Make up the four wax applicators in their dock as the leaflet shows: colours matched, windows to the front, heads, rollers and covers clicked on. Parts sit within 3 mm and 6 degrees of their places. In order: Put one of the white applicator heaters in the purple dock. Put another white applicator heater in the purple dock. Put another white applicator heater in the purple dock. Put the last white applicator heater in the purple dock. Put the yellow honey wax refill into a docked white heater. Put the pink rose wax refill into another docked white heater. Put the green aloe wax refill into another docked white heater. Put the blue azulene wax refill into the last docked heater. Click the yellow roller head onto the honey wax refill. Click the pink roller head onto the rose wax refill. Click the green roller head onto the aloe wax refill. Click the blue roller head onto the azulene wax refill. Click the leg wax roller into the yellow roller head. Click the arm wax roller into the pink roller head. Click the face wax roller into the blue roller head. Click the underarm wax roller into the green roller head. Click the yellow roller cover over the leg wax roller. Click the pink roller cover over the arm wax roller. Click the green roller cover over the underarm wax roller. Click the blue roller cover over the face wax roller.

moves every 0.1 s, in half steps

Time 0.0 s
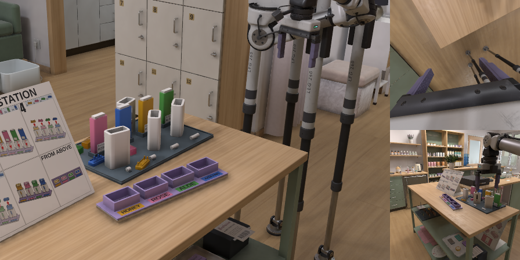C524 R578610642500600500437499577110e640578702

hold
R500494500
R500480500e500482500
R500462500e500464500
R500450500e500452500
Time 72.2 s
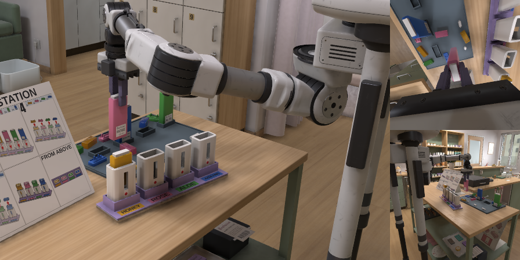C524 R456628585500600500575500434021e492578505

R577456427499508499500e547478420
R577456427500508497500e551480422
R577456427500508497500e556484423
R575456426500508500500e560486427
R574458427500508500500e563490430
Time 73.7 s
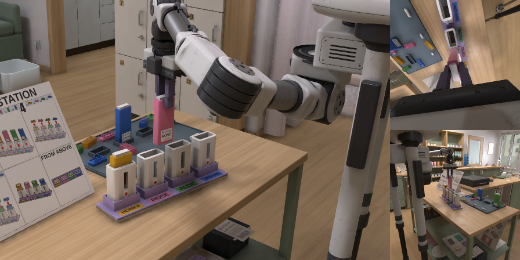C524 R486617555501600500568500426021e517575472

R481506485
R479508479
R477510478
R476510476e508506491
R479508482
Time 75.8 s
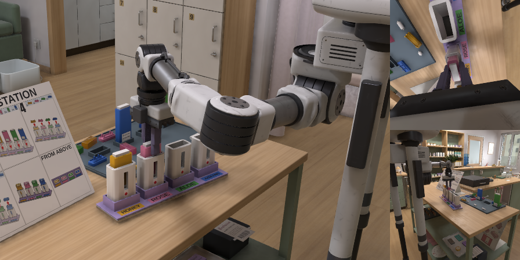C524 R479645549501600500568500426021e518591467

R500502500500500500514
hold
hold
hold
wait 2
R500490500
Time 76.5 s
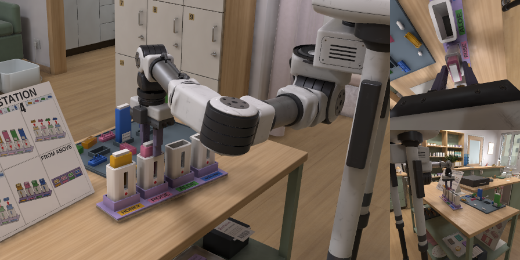C524 R479645549501600500568500426035e518591467

R500472500
R500450503
R502434510e496462510
R502440533500500500505e479462524
R502464566500498500500e454468547
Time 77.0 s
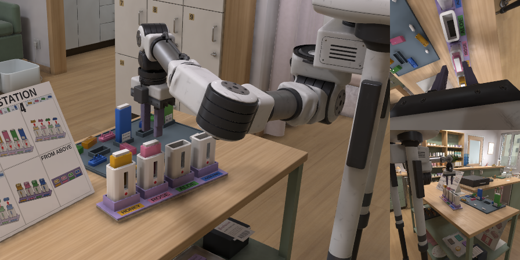C524 R479632553500600500568500426035e517585470

R501488599500496500500e433476569
R503502617500494500500e425476586
R504506622500494500500e425484594
R504506622500494500500e429488601
R503506620500494500500e436490605
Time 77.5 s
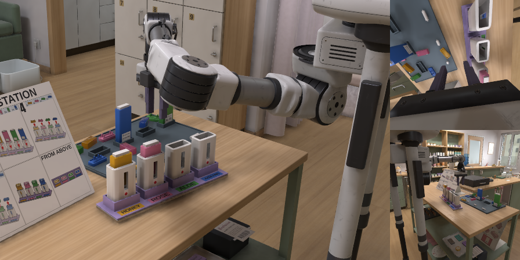C524 R480633582501600500571499430040e499580491

R503506623501494501500e445490608
R504508622e453492608
R504506622501496501500e459498614
R503506620500494500500e466498615
R504506622501494499500e475500618
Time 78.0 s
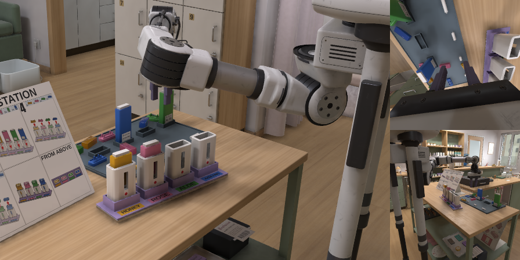C524 R481634612501600499575499433040e487578519

R504508622503494500500e483500618
R504508622501494501500e490504616
R503506620501494501500e497506620
R503506620500496500500e506508620
R503506620501496501500e513512619
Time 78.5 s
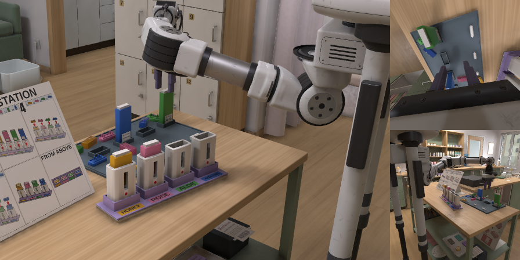C524 R483636642501600499577499437040e486579549

R503506620501494501500e521512619
R503506603e524512602
R502506578500496500500
R499504547
hold
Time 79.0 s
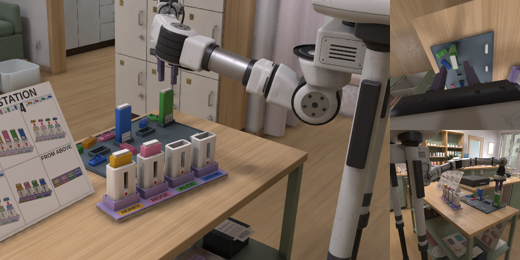C524 R484637663501600499580499439040e491582573

hold
R499500499501500501500
hold
R500502500
R500514500
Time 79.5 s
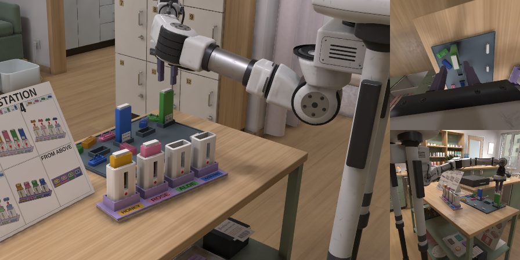C524 R483638663500600500580500439040e491582573

R500528500
R499542499
R499546499
R500544500e497516497
R500534500
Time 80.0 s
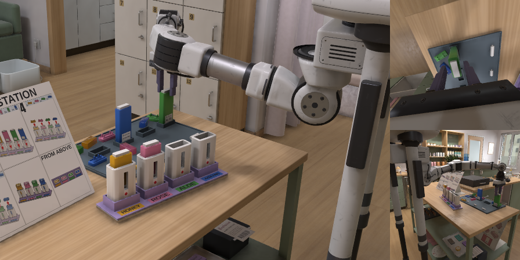C524 R483648662500600500580499439040e490587572

R500520500
R500512500
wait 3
R500500500500500500460
hold
hold
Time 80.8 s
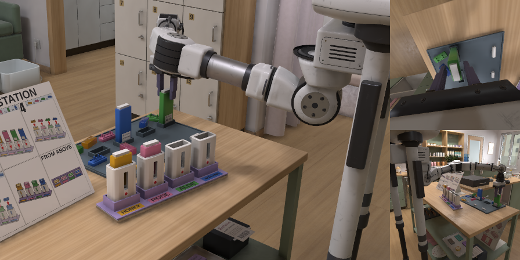C524 R483650662500600500580499439040e490588572

hold
hold
hold
hold
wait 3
R500482500
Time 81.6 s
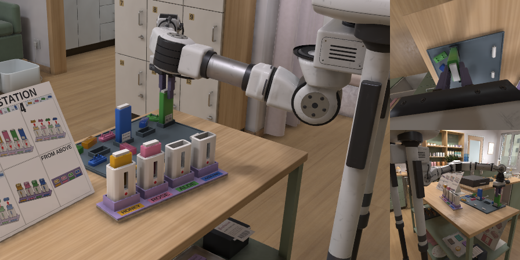C524 R483650662500600500580499439021e490588572

R501464496
R505444474500502500500
R512440448500504500500e488462446
R516442421500504500500e483458420
R521454404500506500500e483464403
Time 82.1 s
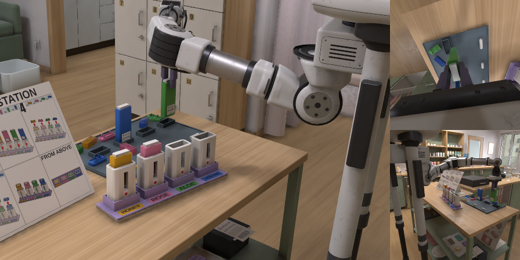C524 R486637651500600500578500438021e488581563

R524462395500506500500e486472394
R524464392499506499500e492474394
R524464392499506499500e499476395
R524464392499506499500e504478395
R524466392499506499500e510482395
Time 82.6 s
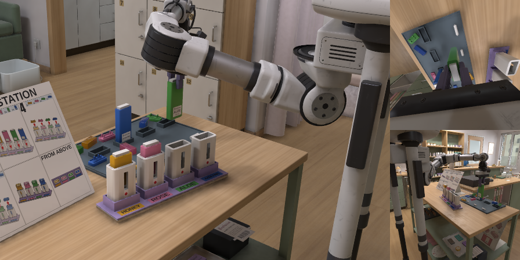C524 R492628624500600500575500434021e486575537

R524464392499506499500e516484395
R524464392499506499500e521488395
R524464392499506499500e527490398
R523464391499506499500e534492396
R524464392500506500500e540498396
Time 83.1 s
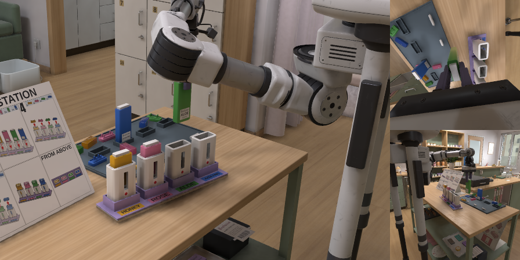C524 R497620600500600500572500430021e492572510

R524464392500506500500e545502396
R523466394499506499500e548508402
R521476398499506499500e550516409
R520490411499506499500e547522420
R513508438
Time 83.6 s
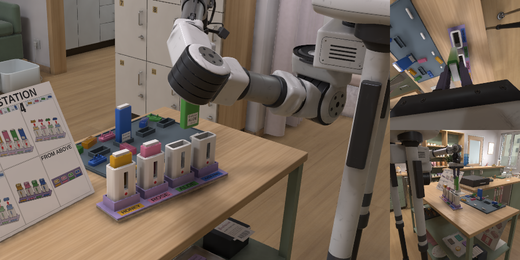C524 R503614573500600500568500426021e504574487

R507520467
R503518489
hold
hold
R500500500
hold
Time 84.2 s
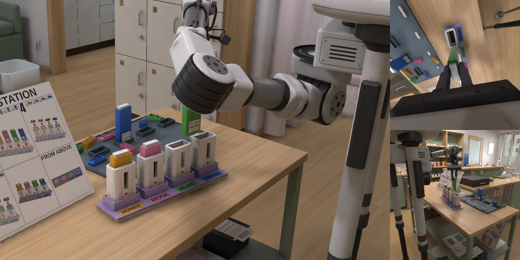C524 R503617571500600500568500426021e506577483

R497502497
R493502493
R487504487e513496487
R480508483e524482478
R476510479e527480478
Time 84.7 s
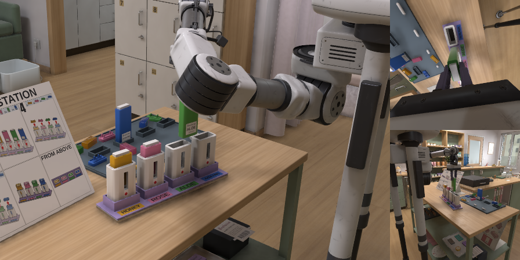C524 R501617569501600500568500426021e508576480

R474510475e521498479
R477508478e514510480
R483506483e508512486
R489508492e504506493
R496514496e501508496
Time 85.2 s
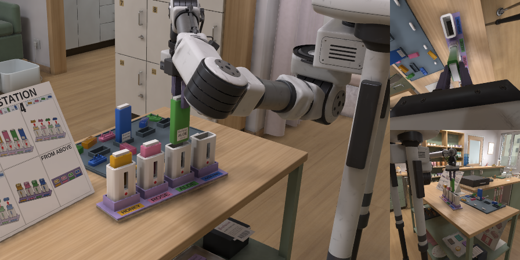C524 R496620564500600500568500426021e511577476

R499526499e499512496
R500540500e497520494
R501556501e497526492
R501566501e496532493
R500568500e497532492
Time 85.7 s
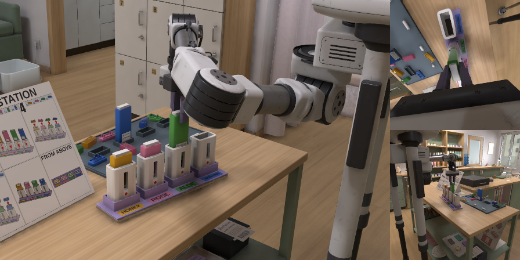C524 R496631564500600500568500426021e511583475

R500566500e496532496
R500556500e497524497
R501540501
R500526500
R500516500
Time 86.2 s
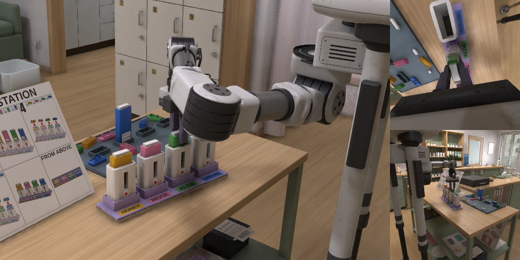C524 R496644564500600500568500426021e510588475

R500508500
R500502500
hold
hold
R500504500500500500514
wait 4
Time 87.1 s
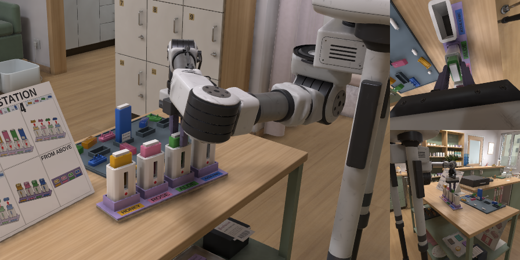C524 R496645564500600500568500426026e510589475

hold
R500488500
R500472500
R499452501
R497436506e500468506
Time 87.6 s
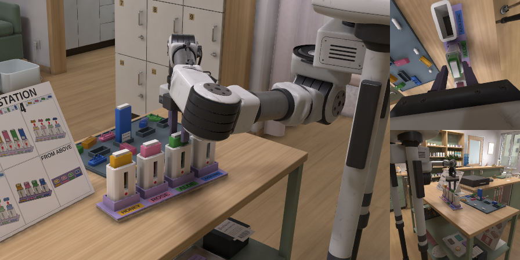C524 R496642564500600500568500426035e510587475

R485440521500498500505e486464523
R467462546500496500500e465468547
R447488571501494499500e446484567
R436504586500492500500e436492586
R432510593500492500500e438496593
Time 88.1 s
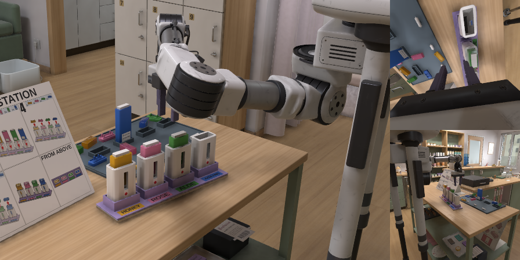C524 R486632577501600500570499429040e501581488

R432510596500492500500e443496595
R430510594501492501500e450500597
R432510593501492501500e457504592
R432510593501492501500e463506595
R430510594501492501500e466510604
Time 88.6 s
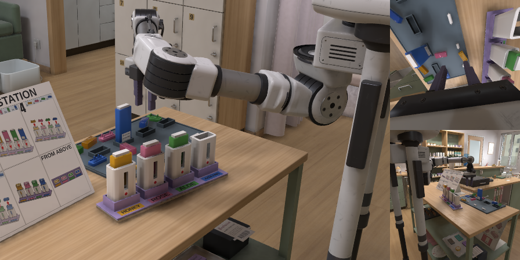C524 R470635600501600500575499434040e489581512

R430512594500492503500e473510602
R432512593499492501500e480510603
R440510579499494501500e487508594
R457506559501494501500
R472504534
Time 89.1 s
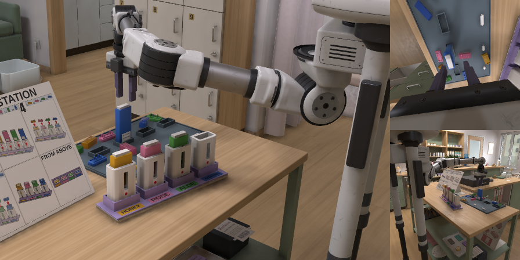C524 R455637621501600499579499439040e484584536

hold
hold
hold
R500500500
R500502500
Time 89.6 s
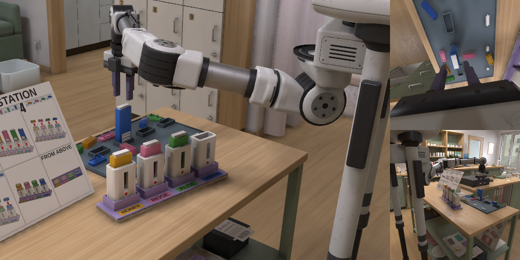C524 R453637623500600500579500439040e484584537

R500514500
R500530500
R500542500
R500546500
R500542500e497516500
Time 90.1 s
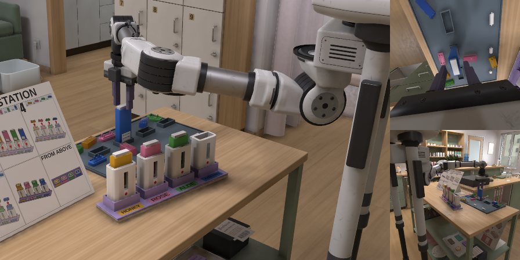C524 R453644623500600500579500439040e483588537

R500534500e497512503
R500522500e499506501
R500512500
hold
R500502500
R500502500500500500460
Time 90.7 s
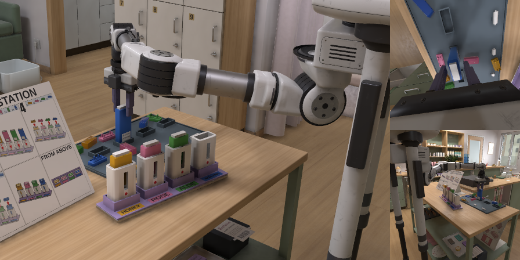C524 R453650622500600500579500439040e483590537

hold
hold
hold
hold
hold
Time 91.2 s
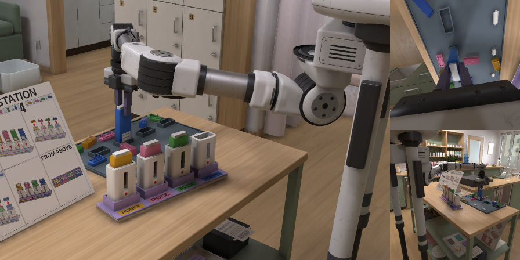C524 R453650622500600500579500439021e483590537

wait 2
R500480500
R506460497
R527438487500502500500
R553432471500504500500e508462460
R577436458500506500500e512456445
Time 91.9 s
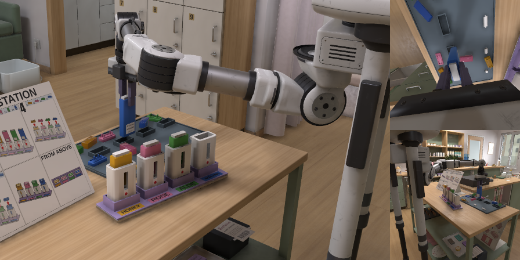C524 R458640620500600500579500438021e484585533

R591448449499506499500e515464436
R597454446499508499500e518468433
R598454445499508499500e520468436
R601454445499508499500e522470440
R601454445499508499500e523474442
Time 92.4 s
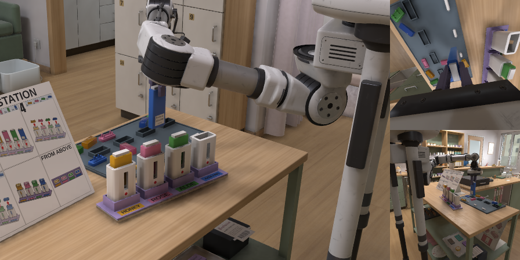C524 R482628607500600500575500433021e489577517

R600456446500508497500e525474446
R600454446500508497500e526474447
R600454446500508500500e526476453
R600456446500506500500e526478456
R596466448499506499500e525482460
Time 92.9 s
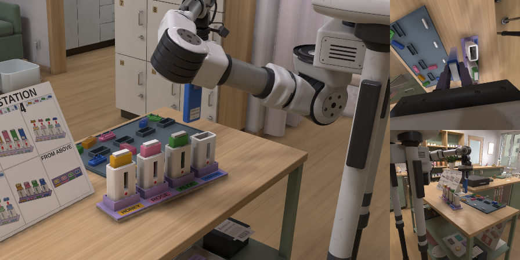C524 R504617595499600500570501429021e495570504

R586478452500506497500e522488466
R560500467499506499500e512498476
R534518483e504504487
R514520494
hold
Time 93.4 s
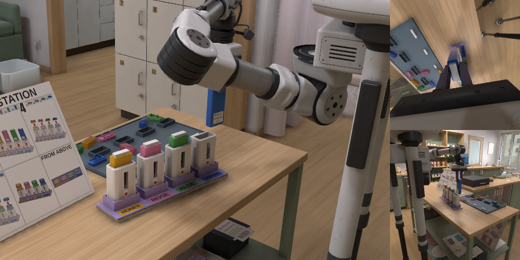C524 R519617586500600499568500426021e498569499

hold
hold
R496502496
R490504490
R483506483
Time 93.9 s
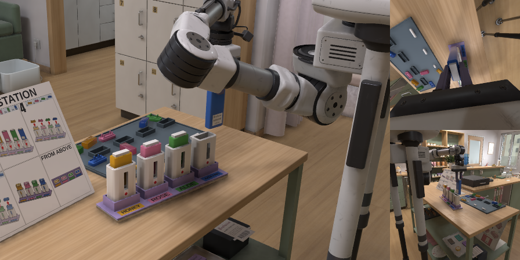C524 R519617585500600500568500426021e498570498

R479508479
R476510476
R477510478
R480508480
R486508486
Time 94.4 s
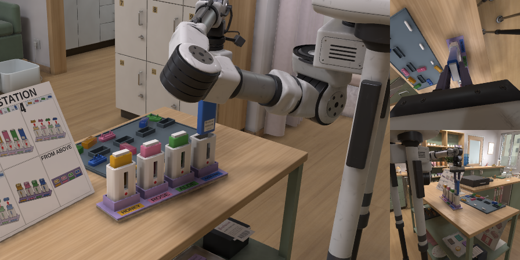C524 R513619580500600500568500426021e500575492

R493512493
R499520499e501506493
R500532500e498512493
R500546500e496520493
R500560500501500499500e496528493
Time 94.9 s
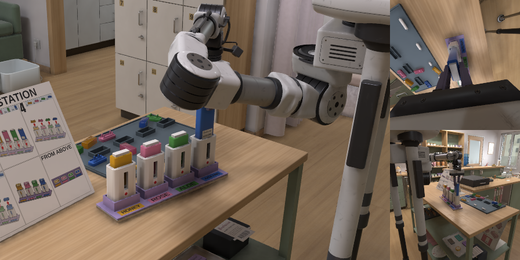C524 R512628579500600500568500426021e500579490

R500570500e496530496
R500568500
R500562500
R501548501
R500534500
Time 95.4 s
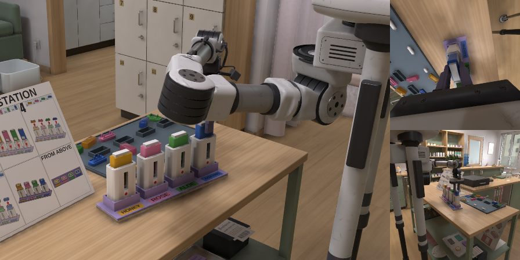C524 R512643579501600500568500426021e498586489

R500520500
R500512500
hold
hold
R500504500500500500514
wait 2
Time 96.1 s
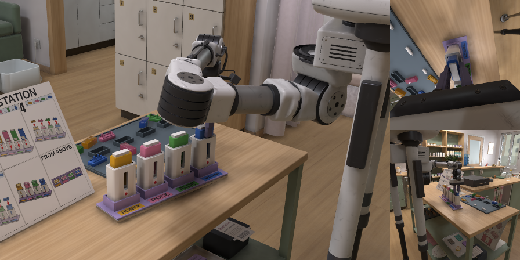C524 R512645579501600500568500426021e498588489

hold
R500500500
hold
R500496500
R500484500
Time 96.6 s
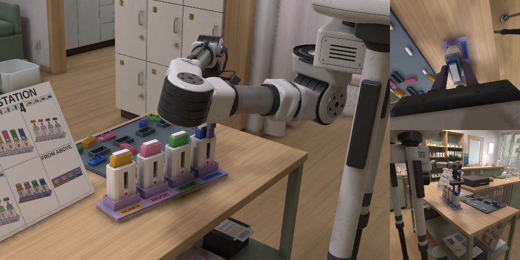C524 R512645579501600500568500426035e498588489

R499464501e503480503
R494438506500498500500e504462507
R487422516500494500505
R472438531500488500500
R457472544500484500500
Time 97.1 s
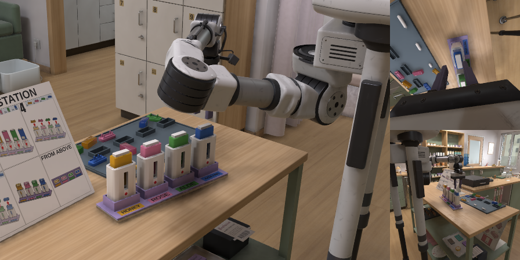C524 R510631582500600501570500429035e498580492

R437512550500478500500e475496546
R424542549500472500500e475506543
R417560536500470500500e479518533
R415570521500470500500e483530520
R414574502500472500500e490536504
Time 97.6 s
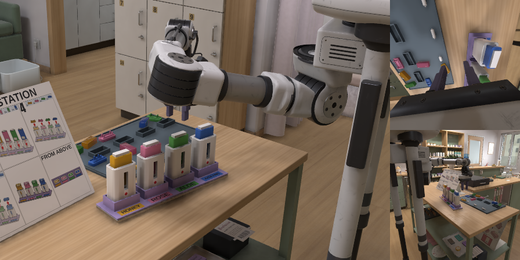C524 R492641592501600500584499446040e492583502

R415574490501474501500
R419574477501476501500
R426570470500478503500
R443558470499482501500
R463538478500488500500e504516487
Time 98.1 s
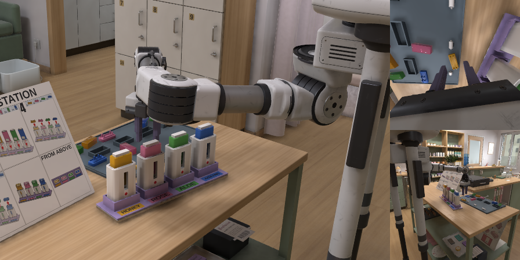C524 R474657588501600500593499463040e492592499

R481518488501494501500
hold
R500502500
hold
hold
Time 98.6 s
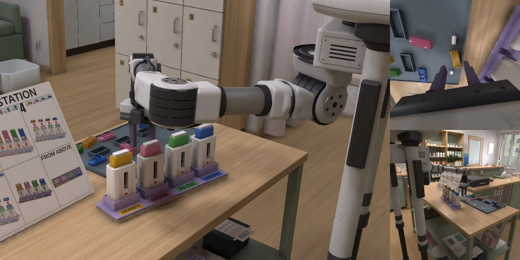C524 R471660586500600500594500467040e492593498

R503514500
R503528500500502500500
R503542500
R500544500
R500540500
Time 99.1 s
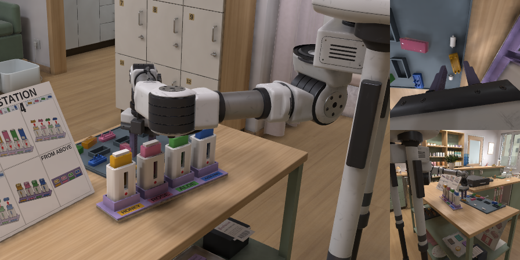C524 R471668586501600500594500466040e492597498

R500532500e499510501
R500520500
R500512500
hold
hold
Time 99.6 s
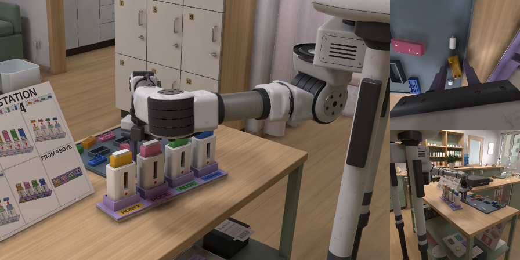C524 R471672586500600500594500466040e492599499

R500500500500500500460
hold
hold
hold
hold
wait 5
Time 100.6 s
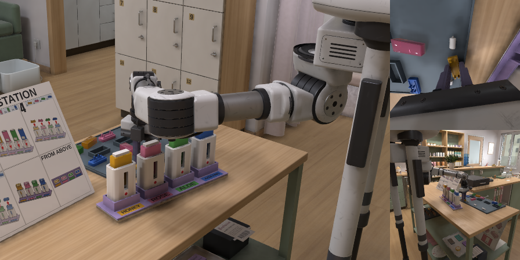C524 R471672586500600500594500466021e492599499

R501484499
R501462496500502500500
R500432486500506500500
R501412473499508499500e517450477
R501402456500512500500
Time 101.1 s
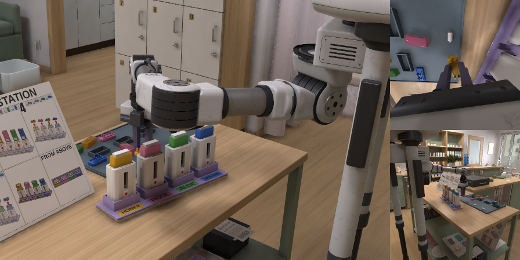C524 R471661584500600501593500463021e493593496

R502406443500518500500
R501412431500522500500
R500420422499524499500e547466443
R502426415499526499500e553470440
R502432412499526499500e556478440
